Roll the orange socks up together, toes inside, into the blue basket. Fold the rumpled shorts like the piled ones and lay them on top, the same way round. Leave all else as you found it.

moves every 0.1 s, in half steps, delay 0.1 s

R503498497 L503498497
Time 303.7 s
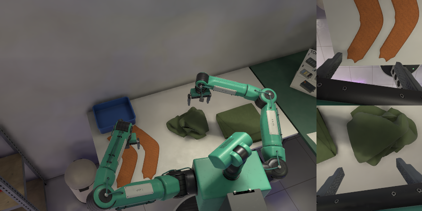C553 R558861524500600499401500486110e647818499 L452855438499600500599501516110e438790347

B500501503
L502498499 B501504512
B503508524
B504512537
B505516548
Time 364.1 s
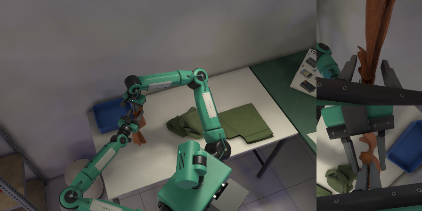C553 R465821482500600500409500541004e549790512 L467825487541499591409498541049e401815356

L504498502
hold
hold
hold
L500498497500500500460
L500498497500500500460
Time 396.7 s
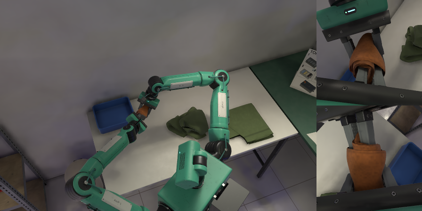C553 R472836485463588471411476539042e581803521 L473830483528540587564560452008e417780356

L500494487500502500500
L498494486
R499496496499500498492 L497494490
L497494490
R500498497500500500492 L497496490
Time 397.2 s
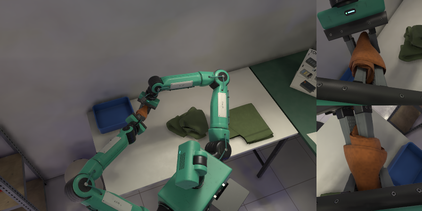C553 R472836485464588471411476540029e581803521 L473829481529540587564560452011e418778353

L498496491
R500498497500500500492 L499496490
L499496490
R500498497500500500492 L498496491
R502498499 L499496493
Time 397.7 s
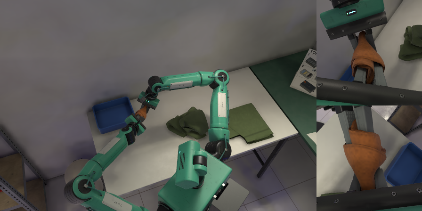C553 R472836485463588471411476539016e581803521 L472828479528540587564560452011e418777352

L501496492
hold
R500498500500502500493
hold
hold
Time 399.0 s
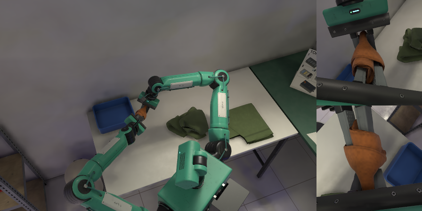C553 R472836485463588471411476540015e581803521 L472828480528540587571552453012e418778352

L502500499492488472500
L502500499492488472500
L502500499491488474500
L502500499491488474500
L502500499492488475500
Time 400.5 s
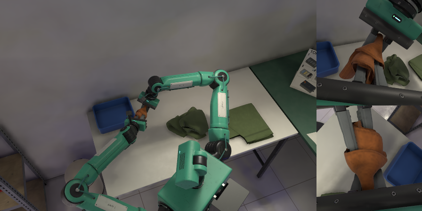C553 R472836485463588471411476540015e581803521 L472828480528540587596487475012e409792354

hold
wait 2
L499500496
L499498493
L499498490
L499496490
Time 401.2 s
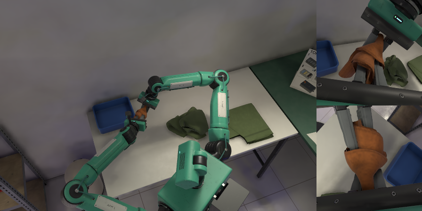C553 R472836485463588471411476540015e581803521 L472828479528540587596486475012e409793353

L498496488
L498494488
R502498499500500500492 L498494488
L498494488
R500498497502500499494 L497494487
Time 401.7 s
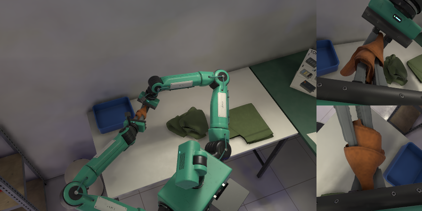C553 R472836485463588471411476540013e581803521 L471827477528540587596486475012e408792351

L497494487
L498494488e505490493
L499496490
R503500497
hold
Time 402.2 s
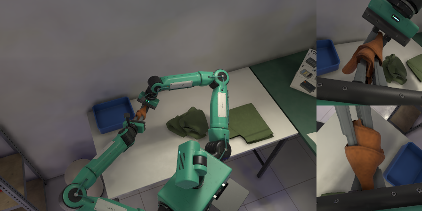C553 R472836485464589471411476540014e581802521 L471827476528540587596486475012e409790349

L502498496
hold
L502498496500500500497
L500498497500500500505
L500498497500500500505
L500498497500500500505
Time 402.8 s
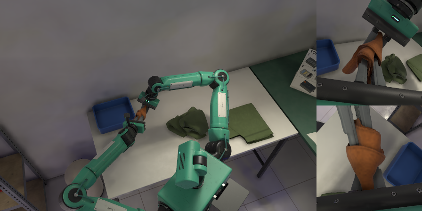C553 R472836485464589471411476540014e581802521 L471827476528540587596486475007e409790349

L502498496500500500505
hold
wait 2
R502498499500500500522 L501500502503502503500
L504502507504504507500
L505504509504506515500
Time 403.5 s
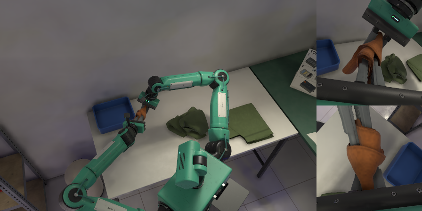C553 R472836485464589471411477540024e581802521 L471827476529540587596486475007e409790349

R500498497 L506504510506508519500
L506504510507510520500
L505504509508510522500
L504504507508510522500
L504502507507510520500
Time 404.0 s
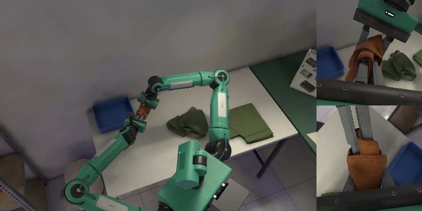C553 R472836485464589471411477540036e581802521 L472828479528540587594506467007e411788353

L504502505507510520500
L504502505507508520500
L504502505507508520500
L503500503508510522500
L503500503508510522500
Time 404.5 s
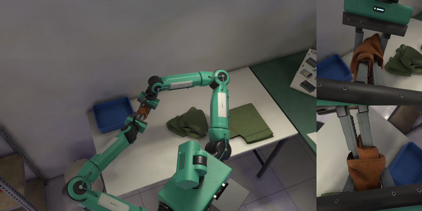C553 R472836485464589471411477540036e581802521 L473829481528540587588525460007e413785355

L501500502507510520500
L501500502507510520500
L503500500508510522500
L503500500508510522500
L502500499507510520500
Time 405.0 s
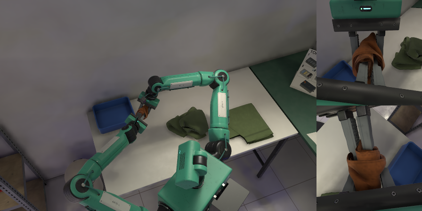C553 R472836485464589471411477540036e581802521 L473829482528540587578544455007e415782355

L502500499506508516500
L502498499505506512500
hold
L502498499501500504500
hold
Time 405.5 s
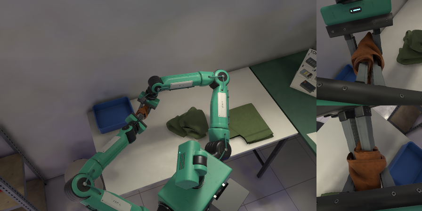C553 R472836485464589471411476540036e581802521 L473829482529540587570553453007e417781355

L503500497500500500500
hold
hold
L502498499
hold
hold
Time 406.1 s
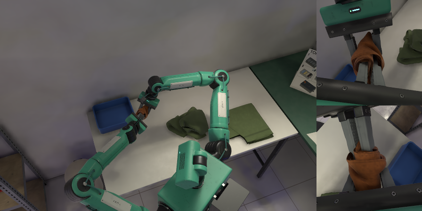C553 R472836485464589471411476540036e581802521 L473829482528540587570554453007e417780355

R499498496500500500492
hold
R500498494500500500492
hold
R500496494500498500492
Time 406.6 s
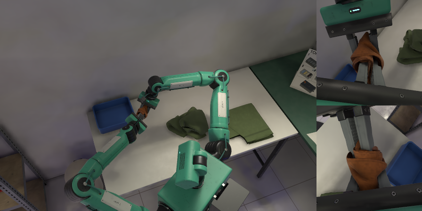C553 R472836485463589472412476540026e581803521 L473829482528540587570554453007e417780355

hold
R499498493500500500492
hold
hold
hold
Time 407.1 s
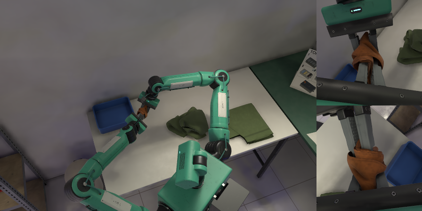C553 R472836486463589472412476540021e582803521 L473829482528540587570554453007e417780355

R499496493500498500492
hold
L503500500500502500510
L503500500499498496505
L502498499497494487500
R499498493500500500492 L499498496494492481500e497506500
L498496494493490477500
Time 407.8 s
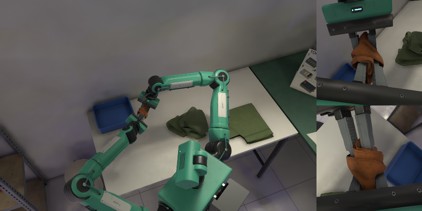C553 R472836485463589472411476540018e581803521 L473829481528540587575547454012e416781354

L498496494492488475500
L499496493491488474500
R502498496500500500492 L498496491492488475500
L499494490493490477500
L498494488493492480500
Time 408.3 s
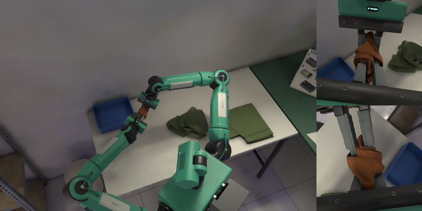C553 R472836485463588471412476540016e581803521 L472829480528540587587528459012e414783353

R500498497 L497494487496492483500
L497494484498494488500
L496494483
L497490484
L499490483
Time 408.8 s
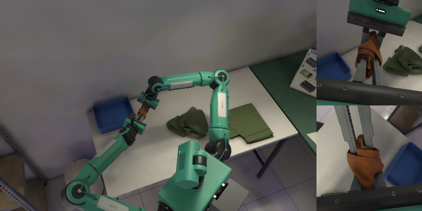C553 R472836485463588471411476540016e581803521 L471827477528540587591518462012e412785349

L497492481
L496492480
L495492478
L493490477
L493488477
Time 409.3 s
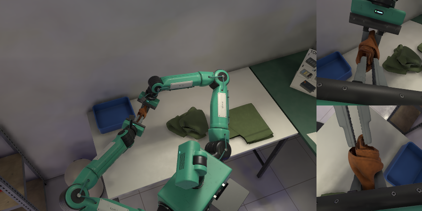C553 R472836485463588471412476540016e581803521 L470825472528540587591518462012e413783344

L494488474e516472473
L494488474e516470473
L495488475e513478476
L497492484e508488485
Le505494496
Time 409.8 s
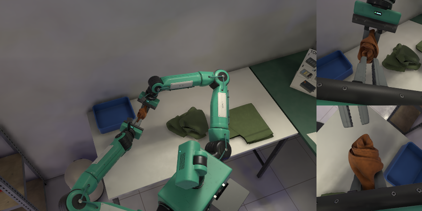C553 R472836485463588471412476540016e581803521 L468822467528539587591518462012e416778337

hold
hold
hold
hold
R497500503499506498500 L496504495496496498537
R494502508497514497500 L488508495495494497500
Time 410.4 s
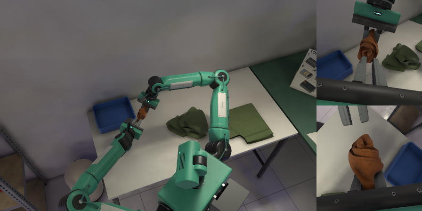C553 R472836485463589472412477541016e581802521 L468823467528540587591517463015e416777337

R489506515498522494500 L481514493492490496500
R486508517498528494500 L475518492490486495500
R483510520496532493500 L472520492489484493500
R483510520496534493500 L474520491489486493500
R483510520496534493500 L474518491489486493500
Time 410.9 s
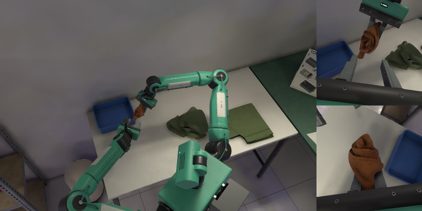C553 R468839491462590478424484563016e579801521 L461827466520547586596509472049e416777336

R483510520496534493500e485486495 L475518489489484493500
R483512520495534494500e484484493 L477520491490484495500
R481510521496534495500 L478520490490486495500
R481512521496532493500 L478518490489486493500
R481514518496532493500 L478518490489486493500
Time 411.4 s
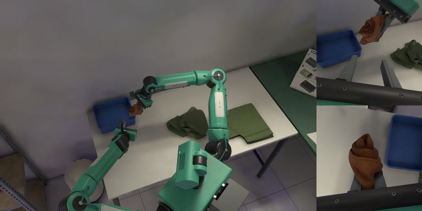C553 R463842496463592485445491583016e575798519 L455833464512554583599502485049e416777335

R480514520496534493500 L478518490489486493500
R480514520496534493500 L480518488489486496500
R479514518496534493500 L482516489489486496500
R479514518496534493500 L482516489490488495500
R477516519496534493500 L482516489490488495500
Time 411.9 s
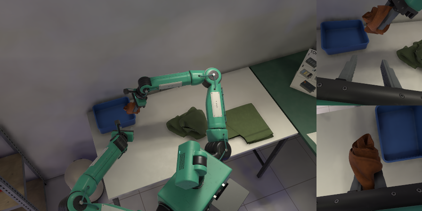C553 R457847502466594492471497596016e568795518 L449838462505561579600496497049e417776335

R477516519495534494500 L484516487490488495500
R476516518496532495500e465488490 L486516486489488496500
R476516518498532494500 L486516486489490496500
R476516518496534493500 L487514485490490495500
R476520518496534493500 L486514483490488495500
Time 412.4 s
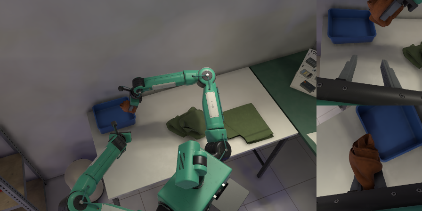C553 R450852507471596498500502600016e559793515 L445842458500568573599492508049e417776334

R474520519496534493500 L486514483490488495500
R474518519496534493500 L489516483490488498500
R475520516495534494500 L487516482489488496500
R475522516495532494500 L487516482490488495500
R474520519496532493500 L486516480490488495500
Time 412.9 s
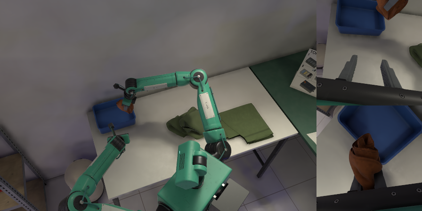C553 R444858513477597501530506595016e549793513 L441847454495575566597489519049e417775334

R473520518496534493500 L488516479490488495500
R475522516498534494500 L488516476489488496500e503496500
R477524517498534494500 L488518476489488496500e503496500
R477524517496534493500 L488518476490490495500e499500498
R476524518496532493500 L485518476490488495500e496504498
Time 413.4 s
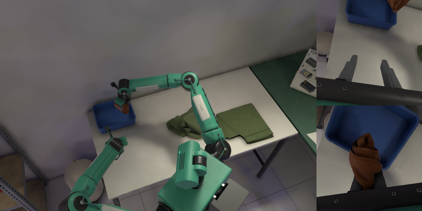C553 R437864518485599504557506582016e537795510 L437852449492581558594487531049e418775333

R476524518496532493500 L482520473486486496500
R477526517496530495500 L484522469483484496500
R477526517496528495500 L486522465479480494500
R480528517498526494500 L485522458476478494500
R479530515498526494500 L484524450475478495500
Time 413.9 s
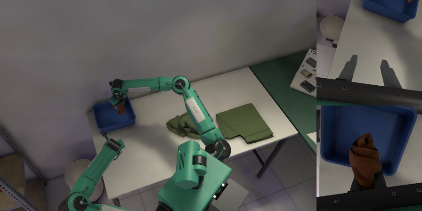C553 R430872522492600503576504565016e526801507 L433858441488590543587489547049e418774333

R479532515498526494500 L485526445475478495500
R479532515497526497500 L486528441475478492500e489516496
R479532515497526497500e456550488 L485528439475478492500e481524493
R479536515498526494500e453556485 L485528436476478494500e479528491
R479536515498526494500 L487526438475480495500e475532489
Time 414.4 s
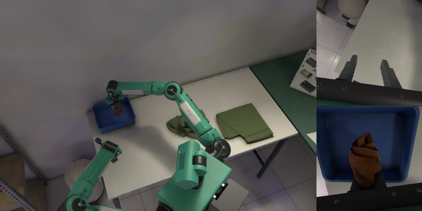C553 R424881527497600501589502546016e515811503 L428865425488597520576496565049e415778330

R483528511497522497500 L489522447479482494500e479530491
R489520509499516498500 L492516460485486497500
R495522504 L499508477
R501526502 L504500492497498500500
R503528500
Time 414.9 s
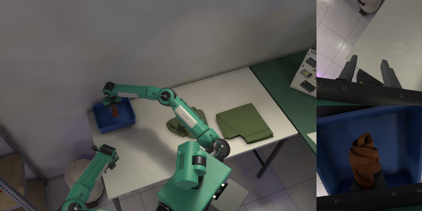C553 R421889529500600500594500535016e510818501 L426869417489599507569502573049e413781328

R503528500
R503528497
R503524497
R507522499
R511522504
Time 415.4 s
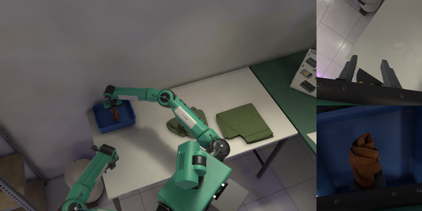C553 R421896529500600500593500535016e509821502 L426869417489599507569502573049e413781328

R518520506
R522518507
R525518508
R524516506
R522514505498502504500
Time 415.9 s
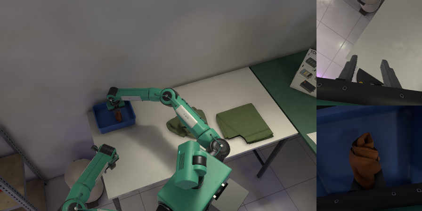C553 R426902531499600500594501535016e514822505 L426869417489599507569502573049e413781328

R520512504496502508500
R518510506495502512500
R517510504495500512500
R518508506495500512500
R517506504496502511500
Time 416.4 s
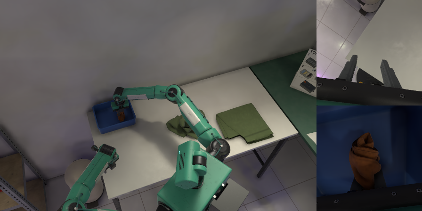C553 R431905533490599496593511535016e523822512 L426869417489599507569502573049e413781328

R510504502496502508500
hold
hold
hold
hold
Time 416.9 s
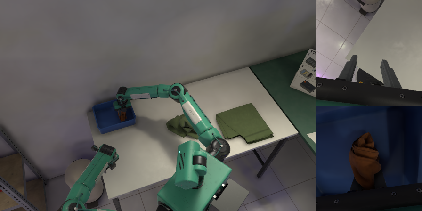C553 R432906533487599495593514535016e525823513 L426869417489599507569502573049e413781328

hold
L501498502
hold
hold
L503498500
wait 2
R508496501500500500524
